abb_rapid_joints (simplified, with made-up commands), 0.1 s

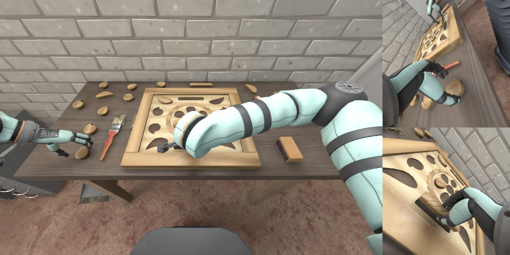R joints 95 36 -78 123 91 -119 146, 435 2 55, 0 0 -100, 100 0 0, 16, tips 12 24 104, 17 52 105, 3 52 105. L joints 0 85 9 110 134 -75 -31, 409 383 37, 0 0 -100, -44 90 -1, 57, tips 12 -4 104, 18 -74 105, 3 -74 105. Torso joints 182. Base. Head 0 40. Camera 183 2 452, 62 0 -79, 0 -100 0
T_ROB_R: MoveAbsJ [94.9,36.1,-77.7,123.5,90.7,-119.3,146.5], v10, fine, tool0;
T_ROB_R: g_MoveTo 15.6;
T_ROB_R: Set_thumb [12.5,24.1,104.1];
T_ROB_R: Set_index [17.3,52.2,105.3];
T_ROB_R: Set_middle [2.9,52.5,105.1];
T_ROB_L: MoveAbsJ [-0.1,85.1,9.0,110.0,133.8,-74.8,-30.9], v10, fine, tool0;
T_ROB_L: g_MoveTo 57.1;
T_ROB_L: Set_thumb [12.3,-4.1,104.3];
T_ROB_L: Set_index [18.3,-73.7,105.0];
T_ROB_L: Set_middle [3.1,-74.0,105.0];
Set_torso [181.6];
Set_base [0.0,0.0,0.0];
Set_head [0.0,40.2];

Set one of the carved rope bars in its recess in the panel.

T_ROB_R: MoveAbsJ [94.7,36.1,-77.8,123.5,90.4,-119.3,146.5], v10, fine, tool0;
T_ROB_R: g_MoveTo 0.9;
T_ROB_R: Set_thumb [13.1,34.9,101.2];
T_ROB_R: Set_index [17.0,45.2,103.3];
T_ROB_R: Set_middle [3.2,48.7,103.8];
T_ROB_L: MoveAbsJ [0.3,84.9,8.4,109.9,133.6,-74.8,-31.2], v30, fine, tool0;
T_ROB_L: g_MoveTo 54.9;
T_ROB_L: Set_thumb [12.3,-7.2,104.3];
T_ROB_L: Set_index [17.8,-70.7,105.0];
T_ROB_L: Set_middle [3.1,-71.6,105.0];
